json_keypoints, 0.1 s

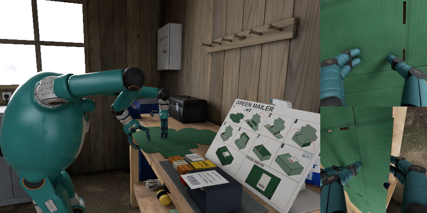R 433 -107 5, 56 1 -83, -83 -1 -56, 53, tips 0 -35 146, 12 35 146, -12 35 146. L 581 -17 19, 0 -1 -100, 25 97 -1, 58, tips 0 38 146, 12 -37 147, -12 -37 147. Base. Camera 187 -1156 375, 31 94 -16, 95 -31 1
{"right": {"points": [365.9, -108.1, 104.0, 463.4, -107.2, 25.2, 403.2, -107.7, -15.8], "thumb": [0.0, -35.5, 145.6], "index": [11.5, 34.5, 146.4], "middle": [-11.5, 34.5, 146.4]}, "left": {"points": [580.8, -15.4, 139.5, 590.7, 21.2, 19.1, 571.0, -54.2, 19.8], "thumb": [0.0, 38.2, 145.6], "index": [11.5, -36.8, 146.7], "middle": [-11.5, -36.8, 146.8]}, "base": [0.0, 0.0, 0.000]}

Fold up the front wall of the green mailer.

{"right": {"points": [370.3, -109.4, 121.1, 467.2, -107.7, 41.4, 406.3, -107.9, 0.9], "thumb": [0.0, -35.7, 145.7], "index": [11.5, 34.0, 147.0], "middle": [-11.5, 34.0, 147.0]}, "left": {"points": [581.2, -15.4, 130.5, 590.8, 21.5, 10.1, 570.9, -54.6, 10.9], "thumb": [0.0, 36.7, 146.1], "index": [11.5, -38.4, 147.0], "middle": [-11.5, -38.6, 147.3]}, "base": [-0.1, -0.1, 0.000]}
